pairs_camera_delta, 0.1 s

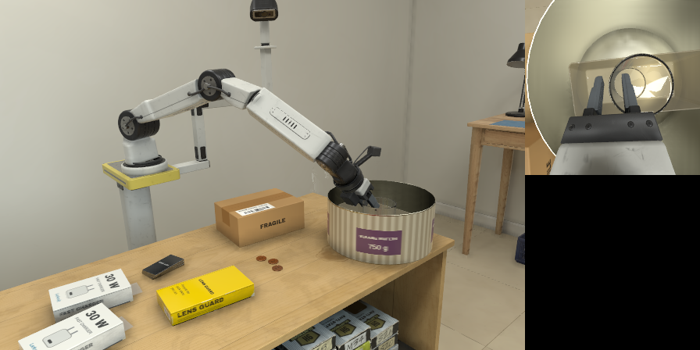R 267 73 1023, 59 59 55, 60 14 -79, 26. Camera 1339, -5 -96 -28

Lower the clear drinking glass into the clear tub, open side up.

position x=-1 y=-21 z=-6 rotation rx=-0.1 ry=+0.0 rz=+0.0
